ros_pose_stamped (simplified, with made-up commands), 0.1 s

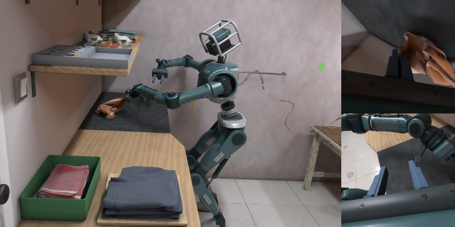R 430 -106 1032, 21 88 -42, 97 -23 0, 42. L 642 -102 894, 45 -71 -55, 52 70 -48, 3. Base. Camera 494 2086 1516, -7 -95 -31, -100 6 6
right_pose: {position: {x: 0.4298, y: -0.1059, z: 1.0324}, orientation: {x: -0.660, y: -0.526, z: -0.421, w: 0.333}}
right_gripper: {position: 0.0423}
left_pose: {position: {x: 0.6418, y: -0.1022, z: 0.8941}, orientation: {x: 0.173, y: 0.863, z: -0.344, w: 0.327}}
left_gripper: {position: 0.0028}
base: {forward: 0.0000, left: 0.0000, turn_left: 0.000}

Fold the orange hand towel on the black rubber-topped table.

right_pose: {position: {x: 0.4297, y: -0.1057, z: 1.0324}, orientation: {x: -0.660, y: -0.526, z: -0.421, w: 0.333}}
left_pose: {position: {x: 0.6193, y: -0.0823, z: 0.9195}, orientation: {x: 0.238, y: 0.869, z: -0.302, w: 0.311}}
left_gripper: {position: 0.0000}
base: {forward: 0.0000, left: 0.0003, turn_left: 0.000}
